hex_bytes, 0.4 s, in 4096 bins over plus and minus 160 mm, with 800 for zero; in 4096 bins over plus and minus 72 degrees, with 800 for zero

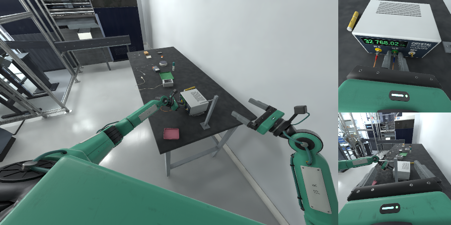R 330 353 354, -55 7 83, 82 -13 56, 110. L 104 617 646, 75 55 36, 35 13 -93, 20. Camera 656, 0 74 68, 100 0 0

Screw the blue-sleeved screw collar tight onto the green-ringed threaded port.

7FD8058058008008000007F57B78095577FE3F2D13
